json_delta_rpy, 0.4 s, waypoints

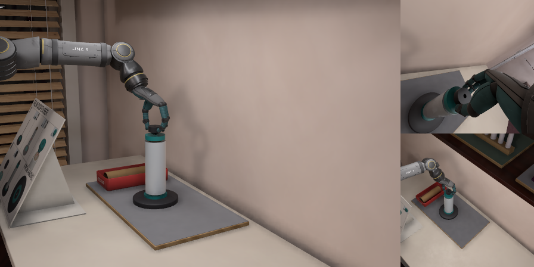R 656 -19 988, 0 1 -100, 46 -89 -1, 32, tips 10 15 104, 19 60 105, 3 59 105. Base. Camera 148 -1105 1241, 50 84 -22, 86 -51 1

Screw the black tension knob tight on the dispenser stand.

{"arm": {"position": {"x": 0.1, "y": 0.4, "z": -0.7}, "rotation": {"roll": 0.1, "pitch": 0.2, "yaw": 49.0}, "grip": 0.52, "thumb": {"thumb_x": 1.9, "thumb_y": -5.3, "thumb_z": 0.0}, "index": {"index_x": -0.1, "index_y": 7.2, "index_z": 0.0}, "middle": {"middle_x": 0.0, "middle_y": 8.1, "middle_z": 0.0}}, "base": {"forward": 0.2, "left": 0.0, "turn_left": 0.0}}
